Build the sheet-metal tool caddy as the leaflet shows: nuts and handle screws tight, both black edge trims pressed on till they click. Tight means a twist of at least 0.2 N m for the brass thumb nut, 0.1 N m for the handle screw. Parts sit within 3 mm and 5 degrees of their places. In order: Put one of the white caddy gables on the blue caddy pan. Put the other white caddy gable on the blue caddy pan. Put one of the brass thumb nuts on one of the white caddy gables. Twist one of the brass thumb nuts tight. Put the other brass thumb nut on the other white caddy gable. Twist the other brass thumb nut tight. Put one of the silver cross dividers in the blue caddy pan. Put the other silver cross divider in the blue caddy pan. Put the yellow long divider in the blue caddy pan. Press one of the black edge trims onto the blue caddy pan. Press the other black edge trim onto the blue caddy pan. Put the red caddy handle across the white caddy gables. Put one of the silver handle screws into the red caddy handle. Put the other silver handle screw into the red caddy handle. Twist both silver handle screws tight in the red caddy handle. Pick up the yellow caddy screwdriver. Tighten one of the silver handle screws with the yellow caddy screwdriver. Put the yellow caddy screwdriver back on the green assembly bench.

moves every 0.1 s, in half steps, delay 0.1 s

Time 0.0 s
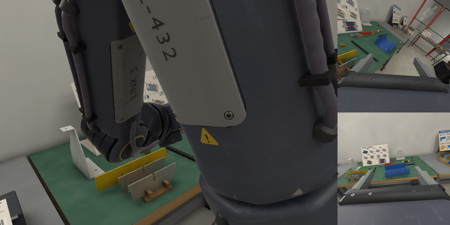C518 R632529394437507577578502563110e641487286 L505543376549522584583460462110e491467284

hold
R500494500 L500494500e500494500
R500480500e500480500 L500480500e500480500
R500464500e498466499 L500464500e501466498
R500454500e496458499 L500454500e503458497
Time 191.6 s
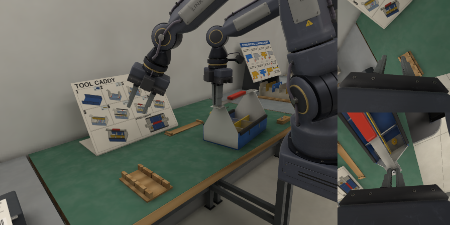C518 R536561455499600499539500408009e604469431 L468551422454587518588547502038e556454391

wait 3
R502500499500500500514
R502500499500500500509
hold
hold
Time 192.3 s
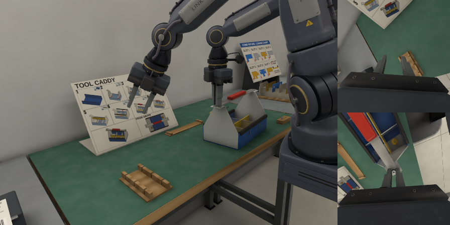C518 R536561455499600500538500408021e604469431 L468551422454587518588547502038e556454391

hold
hold
hold
hold
R504472501
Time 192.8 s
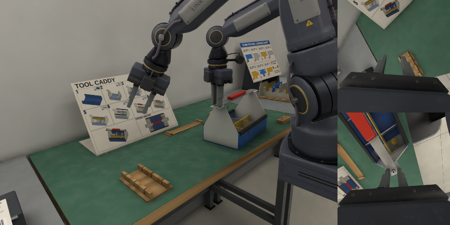C518 R536561455499600500538500408018e604469431 L468551422454587518588547502038e556454391

R509448505500498500510e516486500
R531438517500494500500e533474507
R556444532500486500500e549462519
R578462548500480500500e561456529
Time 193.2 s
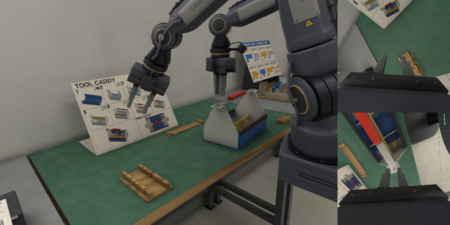C518 R542550459499600500543500410018e612463433 L468551422454587518588547502038e556454391

R594480558500476500500e569456537
R601494562501474498500e570462540
R603500563501474498500e570468541
R600508560500476500500e567474543
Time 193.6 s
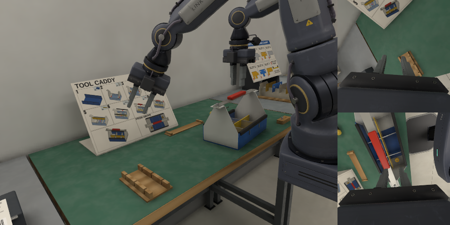C518 R563547471499600499560500420028e627455441 L468551422454587518588547502038e555454391

R601516562502474501500e565480544
R601524562502474499500e559486543
R600532560501474498500e553490543
R595540556501474498500
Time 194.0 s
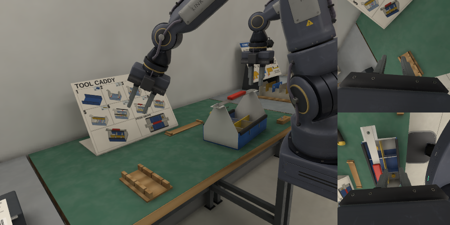C518 R585553485499600499574500433028e641451451 L468551422454587518588547502038e555454391

R589548555502474499500
R585558554502474501500
R582564549500476500500
R577572545501476498500
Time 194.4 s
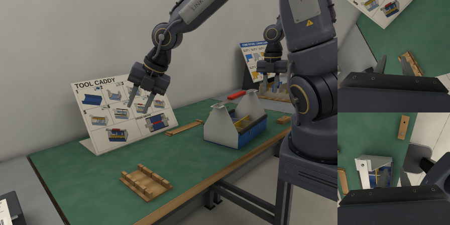C518 R604566496499600499586500449028e646451460 L468551422454587518588547502038e555454391

R571580544502474499500
R562582537502476499500e460522556
R552576530502478501500e461528560
R539562523502482501500
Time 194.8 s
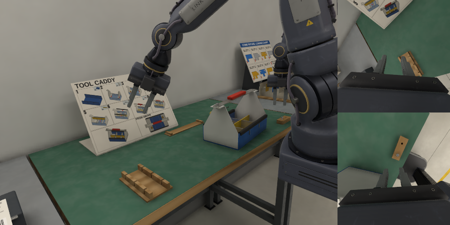C518 R617583504500600500594500465028e639456473 L468551422454587518588547502038e555454391

R529546516500488500500
R515522506500494500500
hold
hold
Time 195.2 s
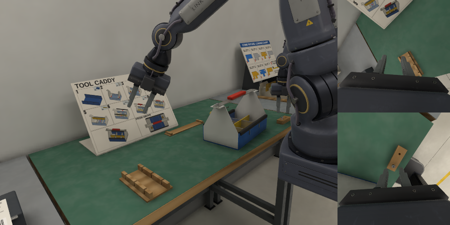C518 R621590506500600500596500471028e638459479 L468551423454587518588547502038e555454391

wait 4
R501500498
hold
hold
hold
R501514502500500500491
